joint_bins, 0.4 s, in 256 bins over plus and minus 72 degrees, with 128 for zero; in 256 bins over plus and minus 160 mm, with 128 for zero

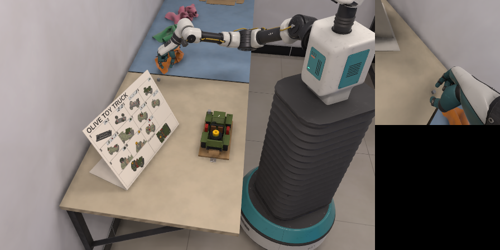R joints 23 53 86 47 -70 10, 519 -556 900, 0 2 -100, 98 -22 0, 16, tips 15 26 124, 15 68 126, 6 44 74, -10 40 66, -21 39 60. Torso joints 311. Base. Camera 927 825 1877, -25 -67 -70, -93 36 -1

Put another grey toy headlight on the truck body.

129 127 127 127 128 127 41 128 128 128 128 128 128 128 128 128 128 128 128 128 128 128 128 133 129 126
